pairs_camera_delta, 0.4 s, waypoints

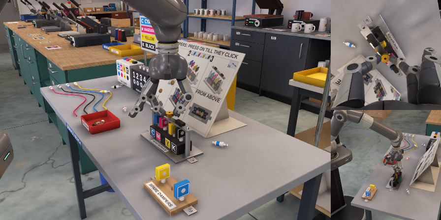R 11 -1 890, 2 93 38, -100 -1 8, 20, tips 0 -24 175, 30 107 171, 0 19 178, -30 95 176. Camera 1332, -2 -93 -37

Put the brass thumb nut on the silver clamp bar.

position x=+0 y=+1 z=-1 rotation rx=+0.5 ry=+44.3 rz=+18.2 grip=-15 thumb thumb_x=+0 thumb_y=+10 thumb_z=-3 index index_x=+0 index_y=+2 index_z=-1 middle middle_x=+0 middle_y=-13 middle_z=-5 ring ring_x=+0 ring_y=+0 ring_z=+0
